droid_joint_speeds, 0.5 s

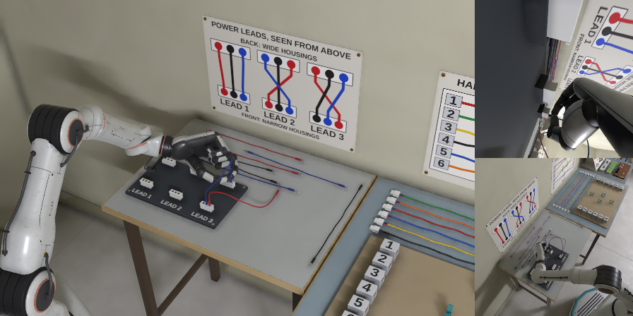R joints -33 40 96 -112 82 37, 705 96 832, 12 -92 -38, 99 11 5, 0, tips 23 57 155, 26 77 157, 9 64 89, -14 61 79, -31 59 72. Torso joints 380. Base. Camera -66 -1007 2030, 45 62 -64, 78 -62 -6

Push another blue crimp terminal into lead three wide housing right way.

[0.00, -0.01, 0.00, 0.00, 0.00, 0.00, 1.00, -0.012, -0.048, 0.026, -0.010, 0.048, 0.029, 0.000, 0.000, 0.000, 0.000, 0.000, 0.000, 0.000, 0.000, 0.000, 0.000, 0.000, 0.000, 0.000]
